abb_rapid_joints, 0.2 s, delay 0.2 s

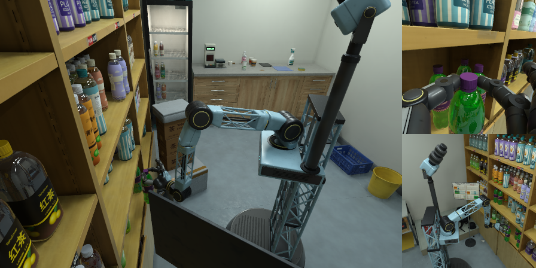R joints -26 73 6 101 49 -90 82, 819 201 905, 93 -36 0, -36 -93 0, 23, tips 0 -25 175, 30 95 175, 0 21 178, -30 99 175. Torso joints 611. Base. Camera 274 1145 1832, 19 -83 -52, -97 -24 3
MoveAbsJ [-26.1,72.9,5.6,101.0,48.5,-90.0,82.0], vmax, fine, tool0;
g_MoveTo 22.9;
Set_thumb [0.0,-24.8,175.2];
Set_index [30.3,95.2,175.4];
Set_middle [0.0,21.4,177.5];
Set_ring [-30.3,98.9,175.1];
Set_torso [611.1];
Set_base [0.0,0.0,0.0];

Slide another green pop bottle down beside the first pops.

MoveAbsJ [-24.0,77.2,5.3,89.3,49.5,-84.9,77.0], vmax, fine, tool0;
g_MoveTo 8.1;
Set_thumb [0.0,-0.3,165.3];
Set_index [30.3,94.9,175.6];
Set_middle [0.0,-14.8,159.5];
Set_ring [-30.3,98.8,175.2];
